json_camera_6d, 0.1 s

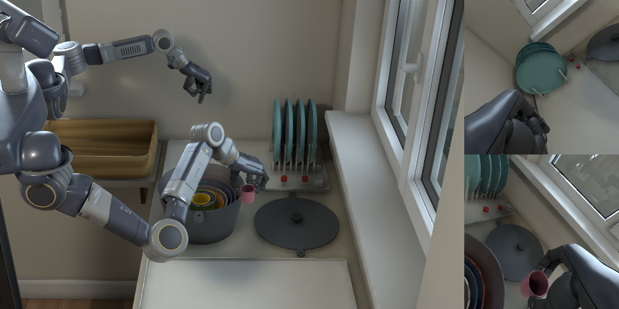R 44 96 1801, 3 85 53, 94 -20 27, 36, tips 15 20 124, 24 72 125, 6 71 125, -10 43 56, -22 42 51. L -108 -184 2181, -1 86 51, -100 4 -7, 0, tips 21 -44 80, 17 -47 124, 6 -44 75, -10 -40 66, -22 -39 60. Base. Camera 1206, 1 -86 -51
{"right": {"position": [0.044, 0.096, 1.801], "rotation": [-0.334, -0.489, 0.806, 0.942, -0.198, 0.271], "gripper": 0.036, "thumb": [0.015, 0.020, 0.124], "index": [0.024, 0.072, 0.125], "middle": [0.006, 0.071, 0.125], "ring": [-0.010, 0.043, 0.056], "little": [-0.022, 0.042, 0.051]}, "left": {"position": [-0.108, -0.184, 2.181], "rotation": [0.081, 0.510, -0.857, -0.997, 0.036, -0.073], "gripper": 0.000, "thumb": [0.021, -0.044, 0.080], "index": [0.017, -0.047, 0.124], "middle": [0.006, -0.044, 0.075], "ring": [-0.010, -0.040, 0.066], "little": [-0.022, -0.039, 0.060]}, "base": [0.000, 0.000, 0.000]}

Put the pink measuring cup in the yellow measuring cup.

{"right": {"position": [0.002, 0.068, 1.821], "rotation": [-0.336, -0.488, 0.806, 0.942, -0.194, 0.275], "gripper": 0.022, "thumb": [0.016, 0.029, 0.123], "index": [0.024, 0.067, 0.124], "middle": [0.006, 0.067, 0.124], "ring": [-0.010, 0.044, 0.056], "little": [-0.022, 0.042, 0.051]}, "left": {"position": [-0.108, -0.184, 2.181], "rotation": [0.081, 0.510, -0.856, -0.997, 0.036, -0.073], "gripper": 0.000, "thumb": [0.021, -0.044, 0.080], "index": [0.017, -0.047, 0.125], "middle": [0.006, -0.044, 0.074], "ring": [-0.010, -0.040, 0.066], "little": [-0.022, -0.039, 0.059]}, "base": [0.000, 0.000, 0.000]}
